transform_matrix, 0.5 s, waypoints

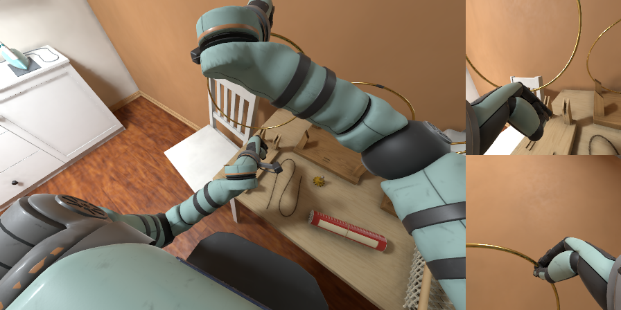R 532 148 1208, 73 1 -68, 68 -1 73, 0, tips 12 33 104, 17 41 105, 3 43 105. L 472 86 900, 55 -36 -75, -77 -56 -30, 0, tips 17 -37 68, 15 -39 104, 5 -37 63. Base. Head 24 49. Camera 130 33 1353, 50 27 -83, 40 -91 -5
right matrix: -0.003 0.681 0.733 0.532 1.000 -0.008 0.012 0.148 0.014 0.733 -0.680 1.208; gripper: 0.000; thumb: 0.012 0.033 0.104; index: 0.017 0.041 0.105; middle: 0.003 0.043 0.105
left matrix: 0.312 -0.773 0.553 0.472 -0.748 -0.559 -0.358 0.086 0.585 -0.302 -0.752 0.900; gripper: 0.000; thumb: 0.017 -0.037 0.068; index: 0.015 -0.039 0.104; middle: 0.005 -0.037 0.063
base: 0.000 0.000 0.000
head: 0.416 0.851

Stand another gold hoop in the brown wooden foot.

right matrix: -0.003 0.681 0.733 0.532 1.000 -0.008 0.012 0.147 0.014 0.733 -0.681 1.208; thumb: 0.014 0.040 0.102; index: 0.017 0.036 0.103; middle: 0.003 0.044 0.104
left matrix: 0.312 -0.772 0.553 0.472 -0.748 -0.559 -0.359 0.085 0.586 -0.301 -0.752 0.900; thumb: 0.018 -0.037 0.068; index: 0.014 -0.040 0.105; middle: 0.005 -0.036 0.063
base: 0.004 -0.022 -0.163
